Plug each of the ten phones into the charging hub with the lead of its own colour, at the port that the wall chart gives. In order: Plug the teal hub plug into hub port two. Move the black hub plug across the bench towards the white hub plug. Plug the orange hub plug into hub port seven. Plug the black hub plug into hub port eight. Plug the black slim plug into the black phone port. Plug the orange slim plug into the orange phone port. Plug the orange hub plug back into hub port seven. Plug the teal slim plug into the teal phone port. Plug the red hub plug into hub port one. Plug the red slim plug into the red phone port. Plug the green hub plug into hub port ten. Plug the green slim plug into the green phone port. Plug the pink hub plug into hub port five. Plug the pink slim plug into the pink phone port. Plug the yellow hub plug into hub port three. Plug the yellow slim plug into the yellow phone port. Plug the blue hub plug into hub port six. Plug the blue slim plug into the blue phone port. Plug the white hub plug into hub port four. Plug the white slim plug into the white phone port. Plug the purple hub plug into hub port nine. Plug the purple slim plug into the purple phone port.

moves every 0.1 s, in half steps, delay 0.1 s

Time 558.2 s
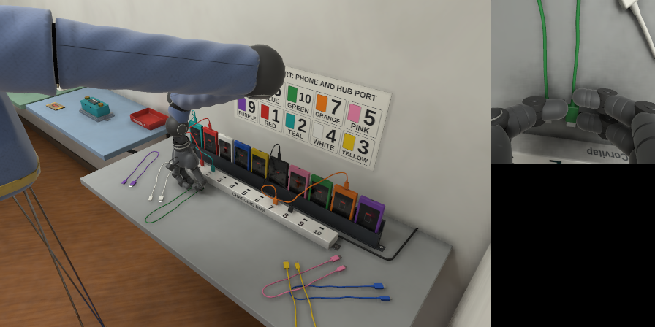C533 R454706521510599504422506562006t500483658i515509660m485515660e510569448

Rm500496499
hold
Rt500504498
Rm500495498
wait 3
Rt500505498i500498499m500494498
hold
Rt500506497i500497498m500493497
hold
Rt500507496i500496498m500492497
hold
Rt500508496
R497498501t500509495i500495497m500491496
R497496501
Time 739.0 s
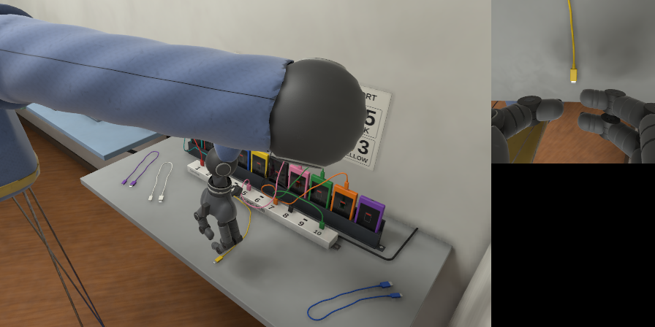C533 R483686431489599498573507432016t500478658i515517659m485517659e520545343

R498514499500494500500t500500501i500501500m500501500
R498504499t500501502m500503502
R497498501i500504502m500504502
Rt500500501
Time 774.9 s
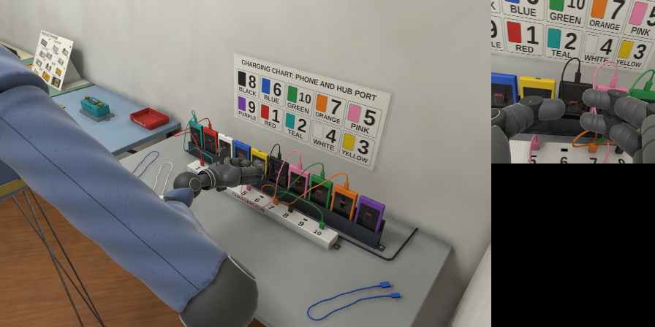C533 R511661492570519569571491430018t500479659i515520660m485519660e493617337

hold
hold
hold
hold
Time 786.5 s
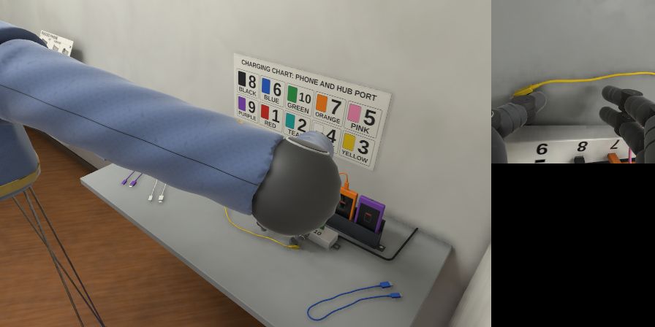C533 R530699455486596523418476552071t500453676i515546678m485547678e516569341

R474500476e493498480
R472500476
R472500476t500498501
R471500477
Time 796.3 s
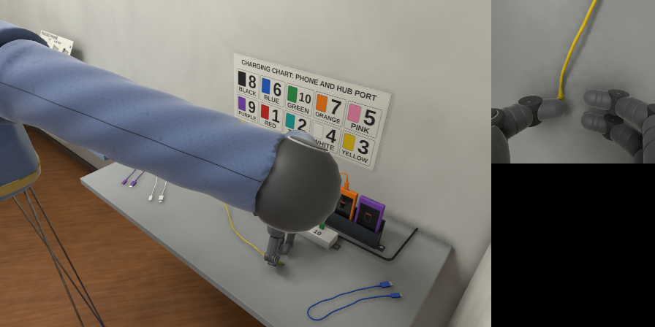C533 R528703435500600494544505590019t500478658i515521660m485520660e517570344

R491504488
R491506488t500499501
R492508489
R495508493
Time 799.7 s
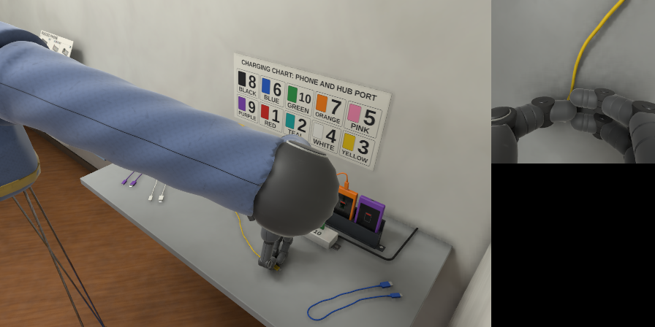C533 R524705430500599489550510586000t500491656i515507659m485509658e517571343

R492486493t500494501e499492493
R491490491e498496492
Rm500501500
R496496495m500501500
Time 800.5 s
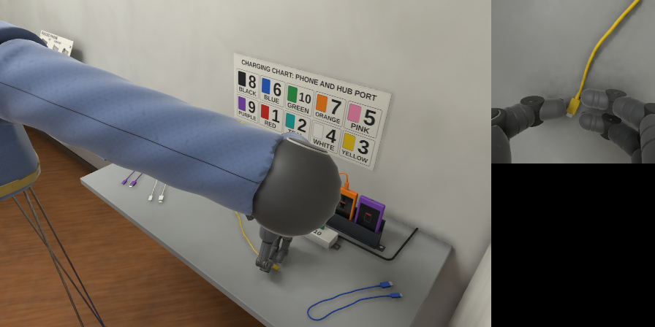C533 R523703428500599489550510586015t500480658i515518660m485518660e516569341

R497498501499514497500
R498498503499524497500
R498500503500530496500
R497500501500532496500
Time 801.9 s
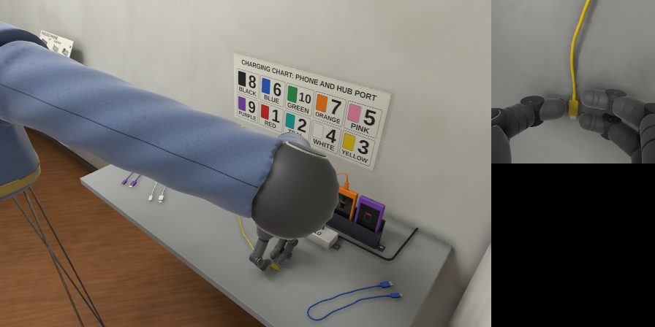C533 R523703429500599489574508566015t500480658i515518660m485518660e516571342

R497506501
R497506498
R496504500
R497504501
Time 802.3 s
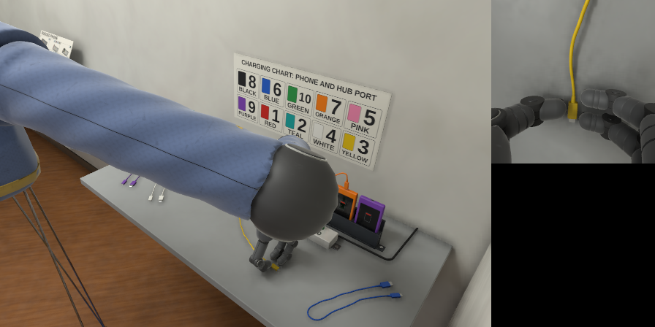C533 R523705429500599490575507566015t500480658i515518660m485518660e516571342

R497506501
R497506501
R497496501
hold
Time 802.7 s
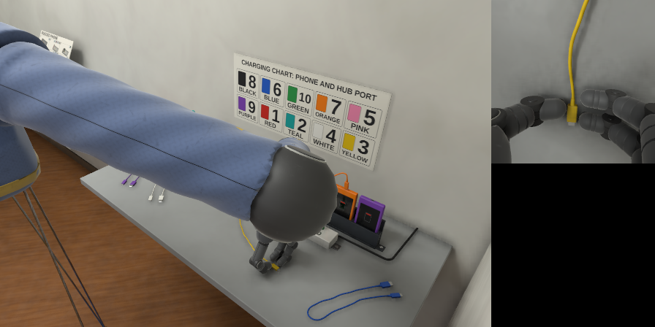C533 R524706429500599490575507566015t500480658i515517659m485518660e516572342

R497496498i500501501
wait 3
Rt500501500i500500501m500499500
R497498501t500505500i500496501m500495500
hold
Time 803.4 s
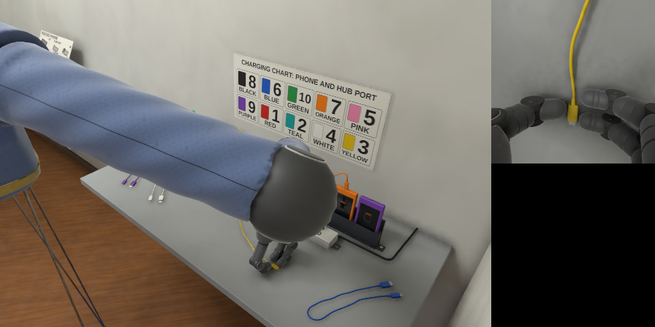C533 R523706429500599490574507566014t500481658i515518660m485518660e516572342

Rt500504500i500495500m500495500
Rt500504500i500495500m500495500
Rt500499500i500495500m500498500
Ri500495500m500500499
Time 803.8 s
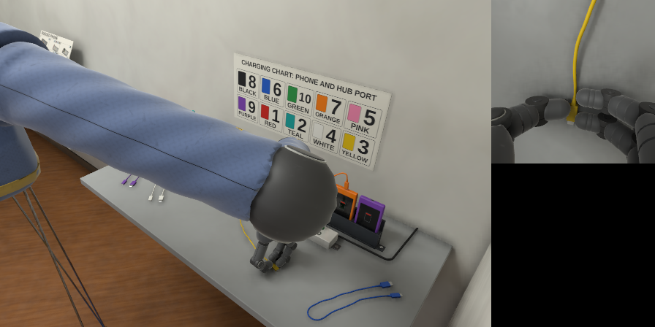C533 R523706429500599490574507566005t500485659i515512660m485513661e516572342

Rt500500499i500500499m500498499
Rt500504498i500499498m500496498
hold
hold
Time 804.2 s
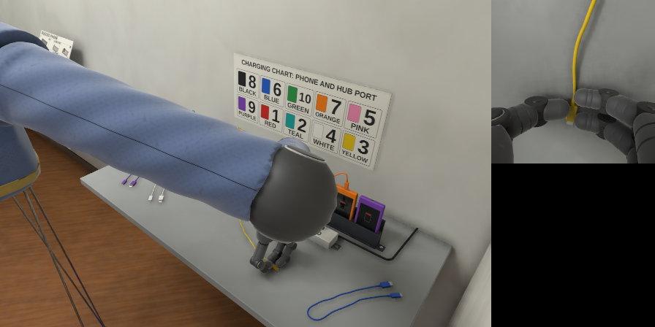C533 R523706429500599490574507566004t500485658i515510659m485513660e516572342

Ri500498499
Rt500504498
Rt500505498i500497499m500495498
hold
hold
Rt500506497i500496498m500494497
Rt500507497i500495498m500493497
Rt500507496i500495497
Rt500508496m500492496
hold
Rt500509495i500494496m500491496
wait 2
R498500499503500499500m500492496
R499500497t500503497i500500498m500497497
R499500497503500499500t500497500i500506500m500503499
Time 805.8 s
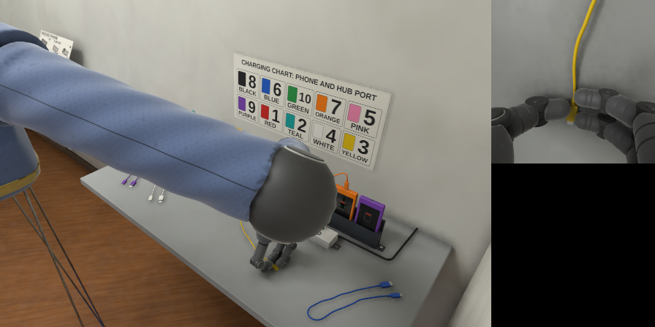C533 R523706429500600491575506566004t500485658i515510660m485513661e516572341

Rt500495500i500508500m500505499
Rt500494501m500506500
Rt500497501m500504501
Ri500504502m500501501
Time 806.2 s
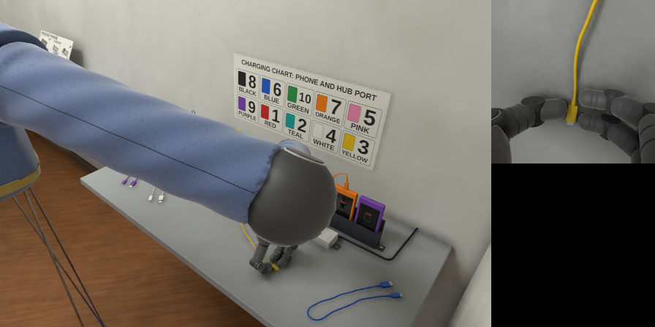C533 R524706428501600491575505566014t500481658i515516659m485518659e515572340

Rt500507500i500497501m500496500
Rm500495500
Ri500496501m500495500
Rt500504500i500496501m500495500
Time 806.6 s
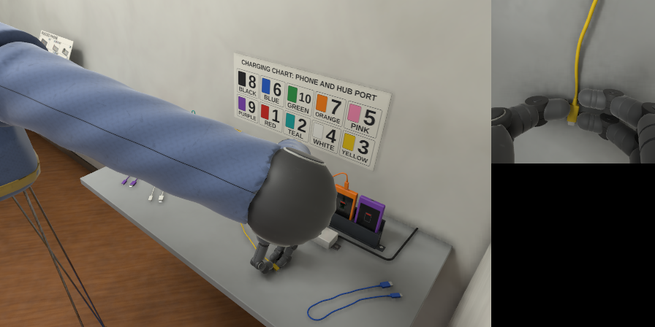C533 R524706429501600492575505566006t500486659i515514660m485515660e515572340

Rt500498500i500496501m500499500
Ri500495500m500500499
Ri500495499
Ri500495500m500501500
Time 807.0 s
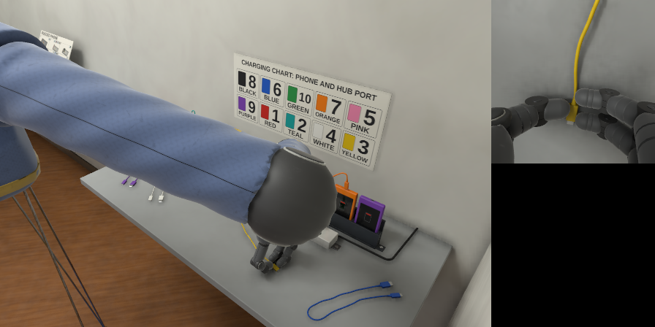C533 R524706429501600492575505566005t500484659i515511660m485514660e515572340

Ri500495500
Ri500495500
Rt500502499i500499499m500499499
Rt500506497i500497498m500496498
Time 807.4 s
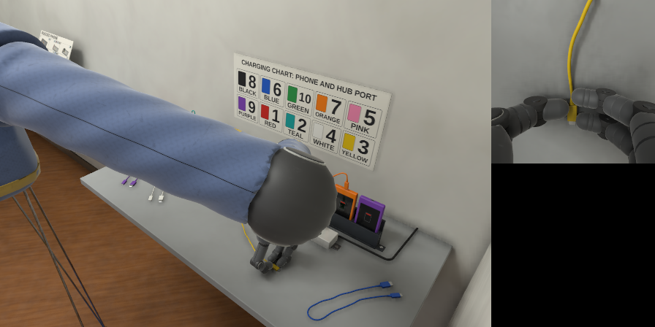C533 R524706429501600492575505566005t500483659i515507660m485515660e515572340

Rt500509495i500495496m500493497
Rt500510495i500493496m500492497
Rt500507497i500494497m500494498
hold
Rt500508496i500493496
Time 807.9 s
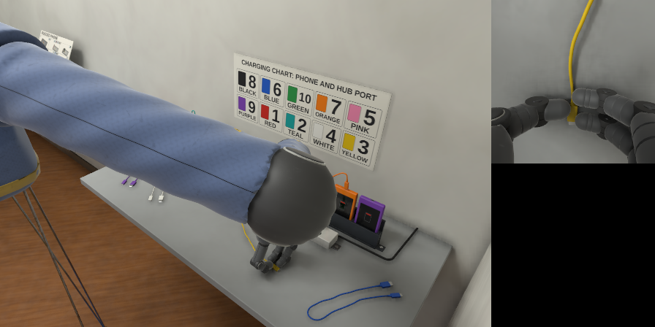C533 R524706429501600492574505567003t500486658i515508661m485514660e515572340

Rt500509496m500493497
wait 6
R498482503t500510495i500491495m500492496
R497464510t500511494m500491495
R496438532508498498500i500490494
R492424560519496495500
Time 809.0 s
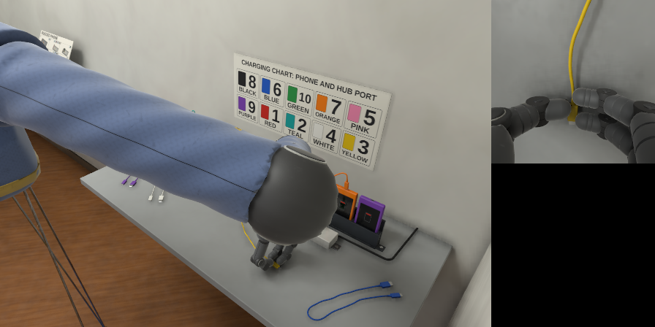C533 R524703429501600492575505566002t500486658i515508661m485514660e516570340

R489426585536500488500
R488442601553508484500
R486454604563518482500e468488422
R485456601565528481500
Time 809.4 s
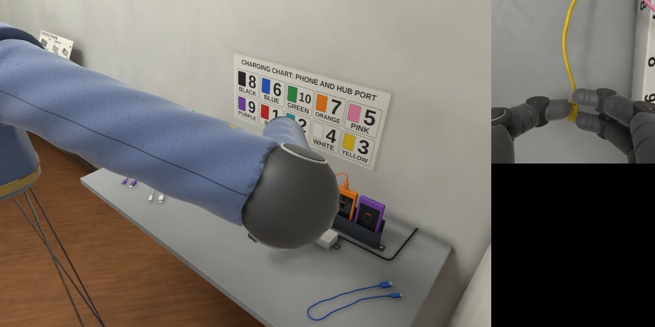C533 R522690446508599515575484564002t500486658i515508661m485514660e513567332

R485458597565534486500
R482462593563536489500
R484462590561538493500
R483462589561540497500
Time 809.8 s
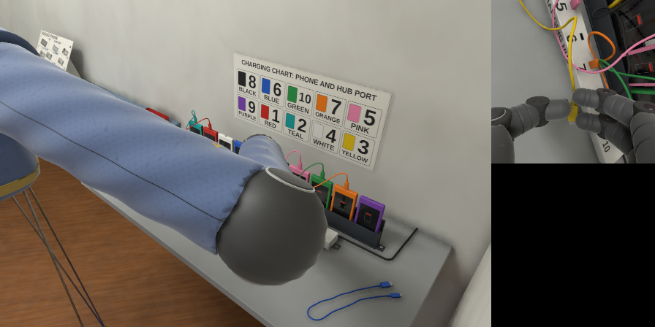C533 R520681468526583550583454533002t500486658i515508661m485514660e508568322

R484460587563540503500e489554508
R484458587562540507500
R485456588563540510500
R481454595567540512500
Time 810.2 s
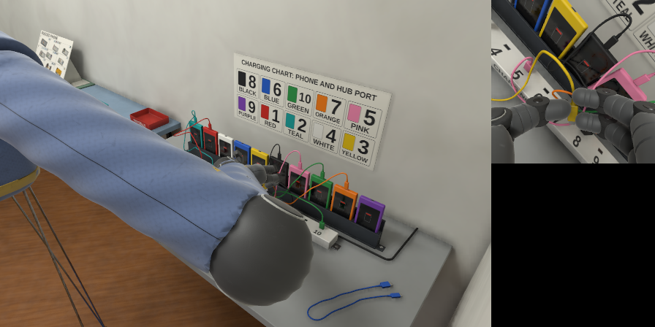C533 R518672487542558570587452488002t500486658i515508661m485514660e506579325

R482452598569540516500
R486450600568536517500e478628597
R488452599564532517500e480614610
R493458590550524512500e481592604
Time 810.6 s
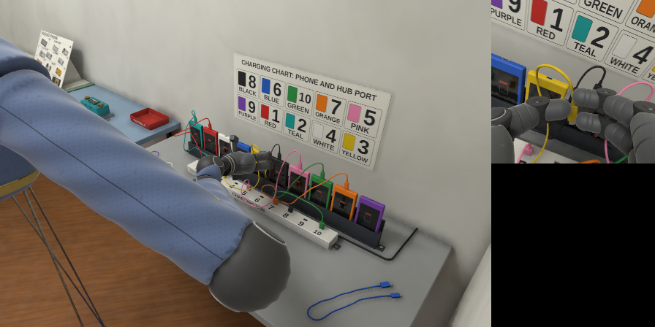C533 R516661507556531577583478448002t500486658i515508661m485514660e503603340

R497472576535516508500e482570586
R501486551519510503500
R504498530
hold
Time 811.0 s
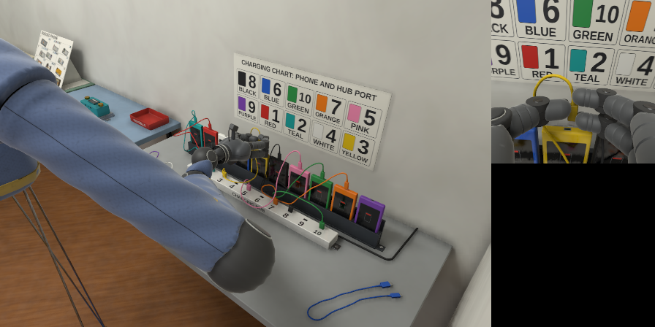C533 R516655523564516575576500435002t500486658i515508661m485514660e500617358

R498500503
hold
hold
hold
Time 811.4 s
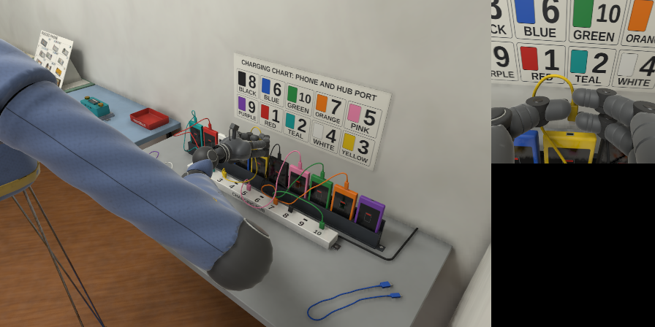C533 R517655524565515575576500435002t500486658i515508661m485514660e500618360

R496502500501496498500
R494508499502494497500
R495510497
R494508499499496497500
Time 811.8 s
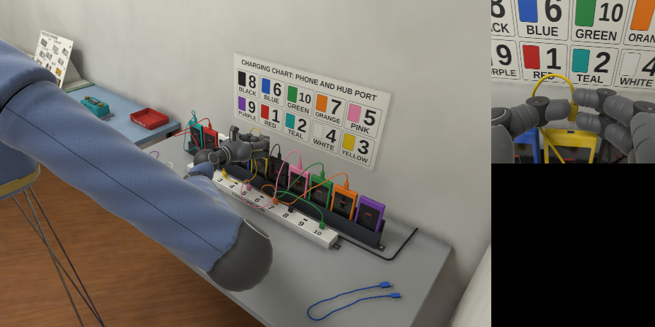C533 R517657524563513576577500436002t500486658i515508661m485514660e500618359

R495508502499496497500
R496508500
R497508501
R499506502
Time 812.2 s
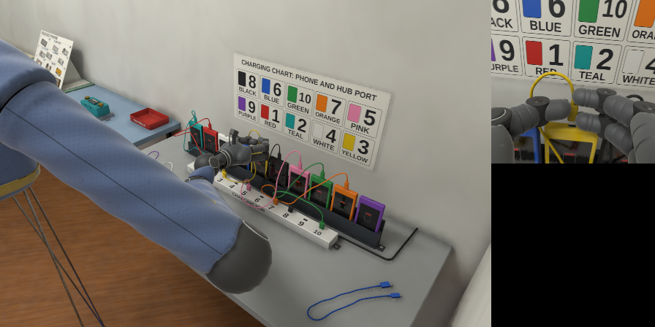C533 R516659524562513578578499438002t500486658i515508661m485514660e499619358

hold
R498500503
R499500502
R499502502
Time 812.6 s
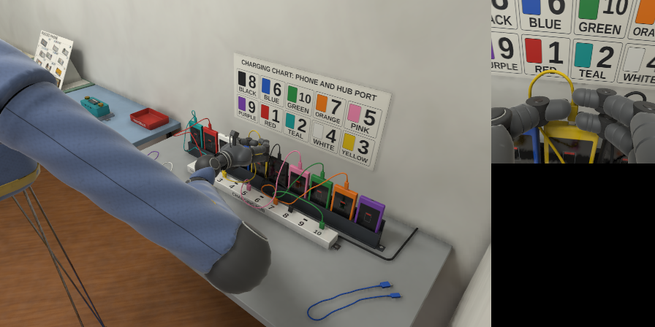C533 R517660525562513578578498438002t500486658i515508661m485514660e499619358

R499502502
R497496501
R496496500
hold
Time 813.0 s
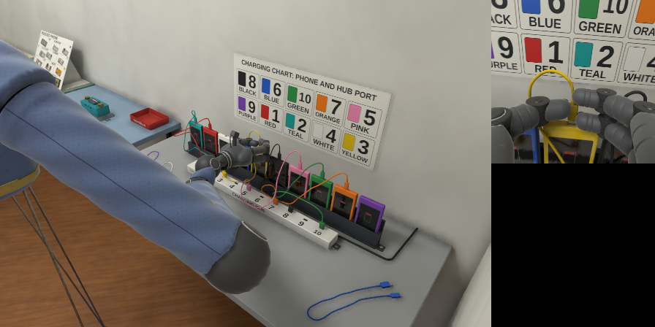C533 R517661525562513578578498438002t500486658i515508661m485514660e499619358

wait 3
Rt500511493m500490495
R497502501t500512493i500489493m500489495
R497506501
R497510501
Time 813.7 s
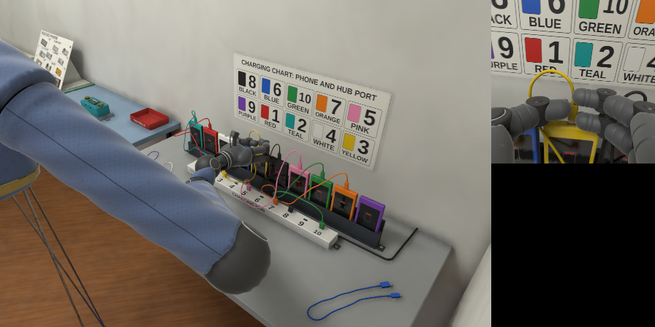C533 R517661525562513578578498438002t500486658i515508661m485514660e499619358

R497512501
R497512501
hold
hold
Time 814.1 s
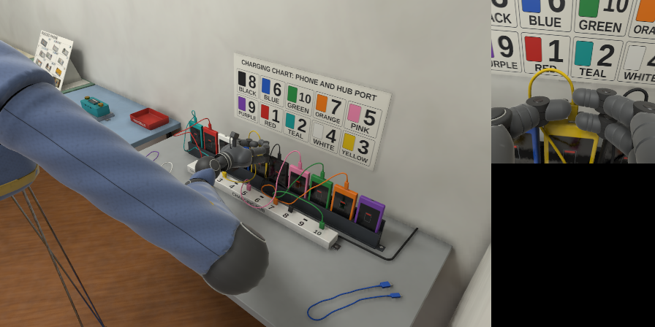C533 R517662525562513578578499438002t500486658i515508661m485514660e498620359

Rt500516490i500485491m500486493
R497512498t500521485i500481487m500481489
R497516498
R498518499
R498514499502498501500t500522485
